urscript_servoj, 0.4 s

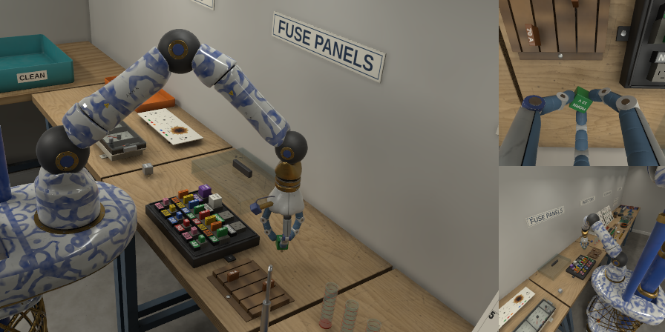R joints 9 46 -31 93 29 49 -113, 495 -266 78, 1 -1 -100, 50 87 0, 26, tips 0 -21 145, 19 10 146, -19 10 146. Torso joints 541. Base. Camera -242 -1103 874, 52 71 -48, 82 -56 7
servoj([0.1645, 0.7946, -0.5498, 1.6265, 0.5139, 0.8535, -1.9686])
rq_move(208)
set_thumb([0.000, -0.021, 0.145])
set_index([0.019, 0.010, 0.146])
set_middle([-0.019, 0.010, 0.146])
set_torso([0.541])
set_base([0.000, 0.000, 0.0000])

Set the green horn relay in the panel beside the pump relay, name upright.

servoj([-0.0217, 0.6149, -0.5437, 1.8438, 0.4254, 0.7981, -2.0247])
rq_move(234)
set_thumb([0.000, -0.004, 0.137])
set_index([-0.005, -0.003, 0.132])
set_middle([0.004, -0.003, 0.132])
